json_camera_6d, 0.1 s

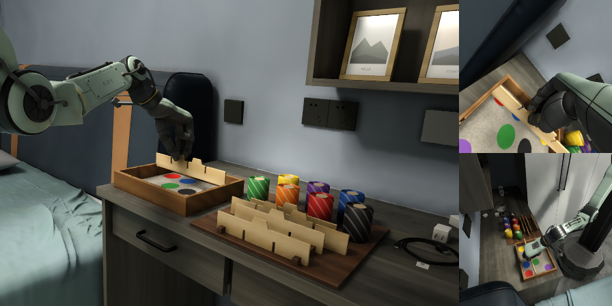R -146 3 967, 19 98 11, 62 -20 76, 0, tips 20 47 148, 31 65 150, 8 66 150, -14 51 67. Camera 311, 6 -98 -21
{"arm": {"position": [-0.146, 0.003, 0.967], "rotation": [-0.762, 0.078, 0.642, 0.619, -0.204, 0.759], "gripper": 0.000, "thumb": [0.020, 0.047, 0.148], "index": [0.031, 0.065, 0.150], "middle": [0.008, 0.066, 0.150], "ring": [-0.014, 0.051, 0.067]}}

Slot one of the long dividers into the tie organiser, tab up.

{"arm": {"position": [-0.146, 0.006, 0.968], "rotation": [-0.762, 0.078, 0.643, 0.618, -0.206, 0.759], "gripper": 0.000, "thumb": [0.020, 0.056, 0.145], "index": [0.030, 0.061, 0.149], "middle": [0.008, 0.061, 0.148], "ring": [-0.014, 0.051, 0.067]}}
